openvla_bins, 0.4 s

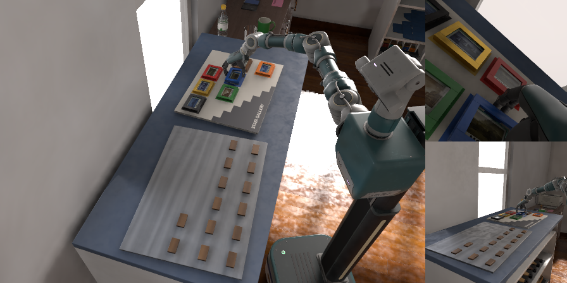R 113 -340 1765, 11 65 75, -94 -19 30, 71, tips 15 5 124, 23 91 125, 6 91 125, -10 42 56, -22 42 51. Base. Camera 1144, 1 -66 -75

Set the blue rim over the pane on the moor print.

129 129 131 125 126 129 148 128 128 128 128 128 128 128 128 128 128 128 128 128 128 128 128 128 128
